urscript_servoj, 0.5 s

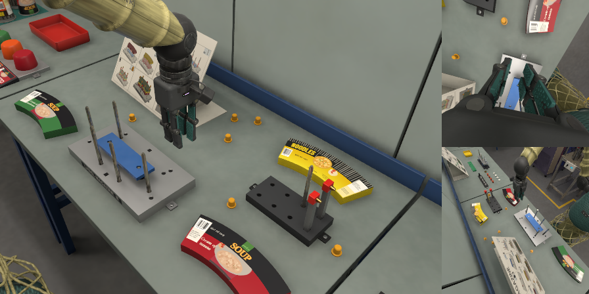R joints 158 23 9 113 -32 -52 -80, 654 -297 220, -1 1 -100, -98 -18 0, 26. Torso joints 605. Base. Camera 340 -927 784, 42 63 -65, 83 -55 1
servoj([2.7657, 0.4049, 0.1485, 1.9794, -0.5515, -0.9012, -1.3902])
rq_move(196)
set_torso([0.605])
set_base([0.000, 0.000, 0.0000])

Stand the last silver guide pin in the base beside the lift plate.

servoj([2.6245, 0.4647, 0.1462, 1.6818, -0.5604, -1.0312, -1.5422])
